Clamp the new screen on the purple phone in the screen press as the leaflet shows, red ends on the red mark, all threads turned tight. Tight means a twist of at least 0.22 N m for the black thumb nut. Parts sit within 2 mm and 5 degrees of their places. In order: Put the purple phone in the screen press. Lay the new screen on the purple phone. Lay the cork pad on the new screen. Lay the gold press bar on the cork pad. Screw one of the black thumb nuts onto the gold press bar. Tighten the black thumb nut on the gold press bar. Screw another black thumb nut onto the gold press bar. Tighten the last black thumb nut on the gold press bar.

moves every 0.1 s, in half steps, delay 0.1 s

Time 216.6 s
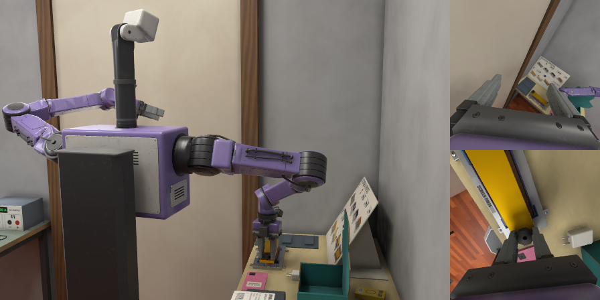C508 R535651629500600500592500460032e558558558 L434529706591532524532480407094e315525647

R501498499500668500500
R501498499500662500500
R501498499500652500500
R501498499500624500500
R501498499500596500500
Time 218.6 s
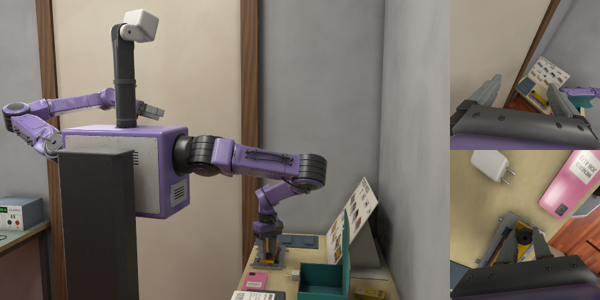C508 R535651629500600500415500447032e557560557 L434529707591532524532480407094e315525647

hold
R500500500500498500519
hold
hold
hold
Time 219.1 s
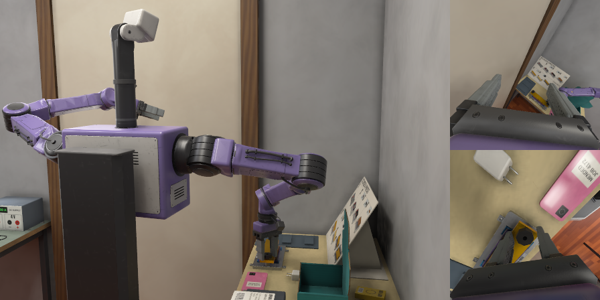C508 R535651629500600500418500443048e557560557 L434529706591532524532480407094e315525647

hold
R500478500
R501450499500500500530
R512418489503500495500
R525394477506500489500
R543384462510500484500
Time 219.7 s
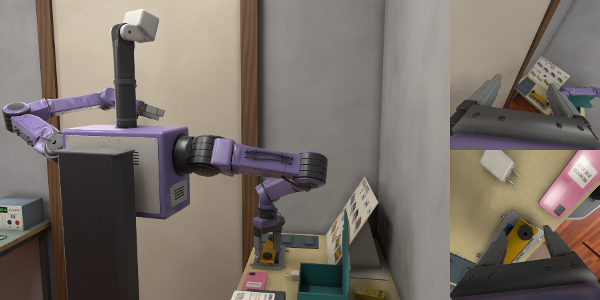C508 R535645629500600501418501443080e557557555 L434529707591532524532480407094e315525647

R557384452513500478500
R561396451513500475500
R555412454511500477500
R540436467508500482500
hold
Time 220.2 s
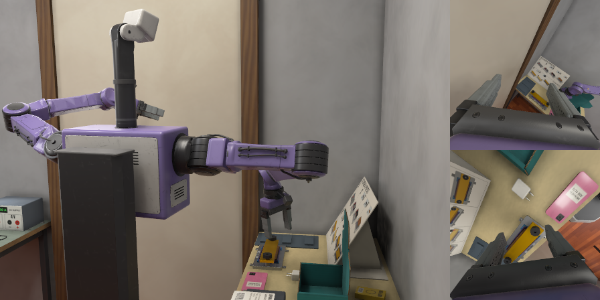C508 R545624621514599509419516444080e554547537 L434529706591532524532480407094e315525647

hold
hold
hold
R501500499
hold
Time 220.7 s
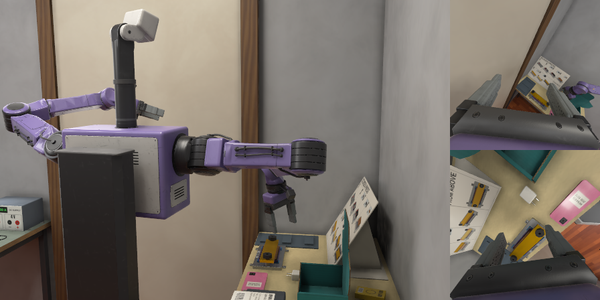C508 R548620619518598510420521444080e552545533 L434529706591532524532480407094e315525647

hold
hold
hold
hold
hold
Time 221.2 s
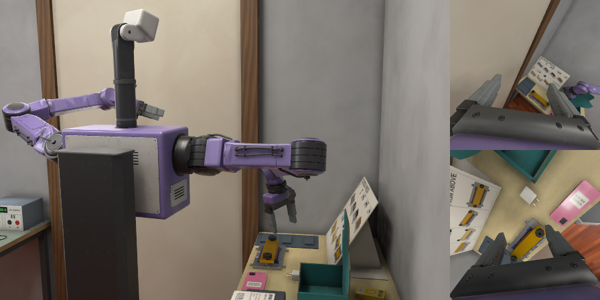C508 R548620619518598510420521444080e552545533 L434529706591532524532480407094e315525647

hold
hold
hold
hold
hold
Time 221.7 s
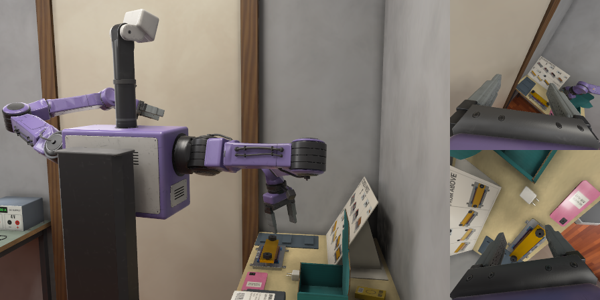C508 R548620619518598510420521444080e552545533 L434529706591532524532480407094e315525647

done
